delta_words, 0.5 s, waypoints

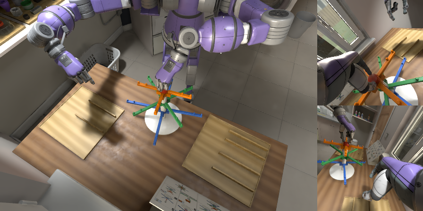R -303 603 497, 25 97 8, 63 -10 -77, 29, tips 15 16 125, 15 77 125, 6 43 74, -10 40 66. L 17 619 463, 1 100 -1, 69 0 72, 13, tips 15 -27 123, 15 -67 126, 7 -44 67, -10 -41 59. Base. Camera 918, -1 86 51, 100 1 0

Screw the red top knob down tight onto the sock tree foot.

R left 1 tipaway 0 open 1t500500500i500501500m500501500r500500500 L left 1 down 2 away 1 tipaway 1 cw 54 close 13t500497499i501508498m500500501r500500500 B500500500
